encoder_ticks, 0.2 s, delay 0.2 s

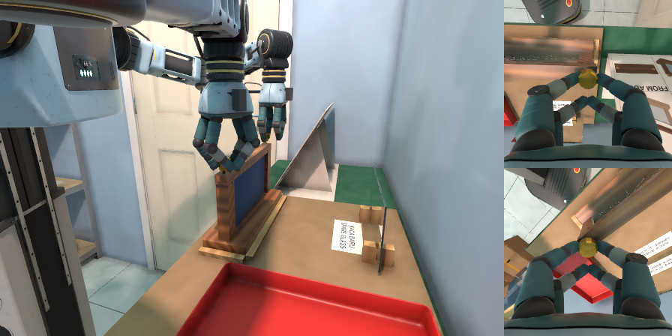R joints 85 42 -85 124 -92 94 -128, 366 -103 201, -1 -1 -100, 87 49 -1, 19, tips 19 -18 131, 19 18 131, -19 6 126, -19 -5 127. L joints 71 39 -67 101 -103 103 127, 475 155 201, -1 0 -100, 36 93 0, 19, tips 19 17 131, 19 -18 131, -19 -6 126, -19 6 127. Torso joints 756. Base. Camera 387 -546 328, 4 95 -29, 100 -5 -1
3010,2523,1081,3458,996,3115,597,19,19,-18,131,19,18,131,-19,6,126,-19,-5,127,2853,2497,1290,3201,881,3224,3489,19,19,17,131,19,-18,131,-19,-6,126,-19,6,127,756,0,0,2048

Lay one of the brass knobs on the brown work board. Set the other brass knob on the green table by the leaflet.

3034,2512,1068,3442,1007,3104,287,5,19,-3,126,19,-4,122,-19,-1,123,-19,2,123,2842,2504,1313,3203,877,3238,3776,5,19,4,126,19,3,122,-19,2,123,-19,-2,123,754,0,0,2048
